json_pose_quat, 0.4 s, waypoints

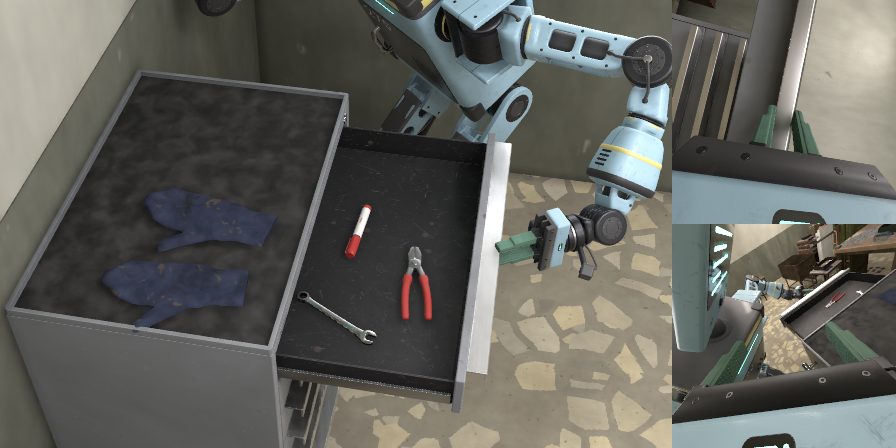R 408 -93 394, -36 89 -29, 93 32 -18, 110. L 312 615 64, 97 -24 0, 0 0 100, 24. Camera 1243 1471 1382, -39 -59 -71, -83 56 -1
{"right": {"position": [0.408, -0.093, 0.394], "rotation": [0.524, -0.509, -0.622, -0.283], "gripper": 0.110}, "left": {"position": [0.312, 0.615, 0.064], "rotation": [0.556, 0.558, 0.436, 0.436], "gripper": 0.024}}

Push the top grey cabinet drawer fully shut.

{"right": {"position": [0.409, -0.093, 0.394]}, "left": {"position": [0.430, 0.499, 0.061], "rotation": [0.559, 0.559, 0.440, 0.426], "gripper": 0.000}}
